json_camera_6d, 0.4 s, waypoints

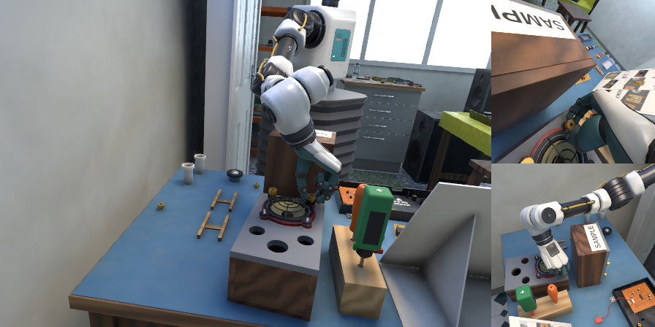R 143 69 726, -13 93 35, 97 5 24, 16, tips 15 33 124, 24 64 125, 6 63 125, -10 41 61, -21 39 56. Base. Camera 456, 7 -93 -36
{"arm": {"position": [0.143, 0.069, 0.726], "rotation": [-0.200, -0.373, 0.906, 0.970, 0.052, 0.236], "gripper": 0.016, "thumb": [0.015, 0.033, 0.124], "index": [0.024, 0.064, 0.125], "middle": [0.006, 0.063, 0.125], "ring": [-0.010, 0.041, 0.061], "little": [-0.021, 0.039, 0.056]}, "base": [0.000, 0.000, 0.000]}

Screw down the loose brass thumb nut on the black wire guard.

{"arm": {"position": [0.142, 0.069, 0.726], "rotation": [0.302, -0.328, 0.895, 0.943, 0.238, -0.231], "gripper": 0.000, "thumb": [0.020, 0.071, 0.104], "index": [0.021, 0.041, 0.117], "middle": [0.005, 0.043, 0.116], "ring": [-0.010, 0.041, 0.062], "little": [-0.020, 0.039, 0.056]}, "base": [0.000, 0.000, 0.001]}
